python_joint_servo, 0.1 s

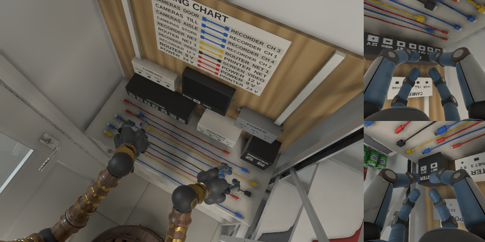R joints -13 1 -1 121 -31 -89 -5, 656 -243 189, 58 -38 -72, 81 30 50, 34, tips 0 -27 179, 27 0 179, 0 27 179, -27 0 179. L joints -17 2 -3 121 -29 -89 -8, 662 182 194, 62 30 -72, -77 42 -49, 34, tips 0 27 179, 26 0 179, 0 -27 179, -26 0 179. Torso joints 530. Base. Camera 409 -166 1264, 33 17 -93, 48 -88 0
right.servo_j([-0.232, 0.018, -0.022, 2.108, -0.543, -1.551, -0.092])
right.gripper.move(0.034)
right.move_thumb(0.000, -0.027, 0.179)
right.move_index(0.027, 0.000, 0.179)
right.move_middle(0.000, 0.027, 0.179)
right.move_ring(-0.027, 0.000, 0.179)
left.servo_j([-0.298, 0.035, -0.044, 2.105, -0.511, -1.546, -0.142])
left.gripper.move(0.034)
left.move_thumb(0.000, 0.027, 0.179)
left.move_index(0.026, 0.000, 0.179)
left.move_middle(0.000, -0.027, 0.179)
left.move_ring(-0.026, 0.000, 0.179)
torso.move(0.530)
base.move(0.000, 0.000, 0.000)

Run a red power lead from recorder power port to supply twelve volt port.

right.servo_j([-0.237, 0.047, -0.025, 2.058, -0.624, -1.616, 0.027])
left.servo_j([-0.327, 0.070, -0.067, 2.047, -0.619, -1.624, 0.019])
left.move_thumb(0.000, 0.026, 0.178)
left.move_index(0.027, 0.000, 0.179)
left.move_ring(-0.027, 0.000, 0.179)
